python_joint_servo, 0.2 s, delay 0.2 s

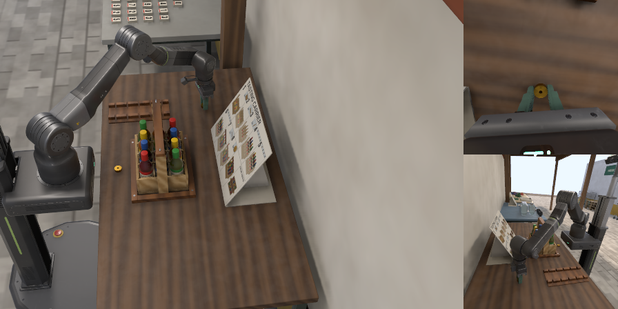R joints -40 72 44 0 64 28, 631 402 15, 0 0 -100, -21 98 0, 27. Torso joints 484. Base. Camera 438 -1366 1500, 13 69 -71, 99 -14 4
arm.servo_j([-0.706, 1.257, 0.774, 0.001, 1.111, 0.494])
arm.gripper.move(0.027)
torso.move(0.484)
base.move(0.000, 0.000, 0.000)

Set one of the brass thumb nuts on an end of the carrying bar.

arm.servo_j([-0.702, 1.204, 0.820, 0.008, 1.113, 0.470])
arm.gripper.move(0.000)
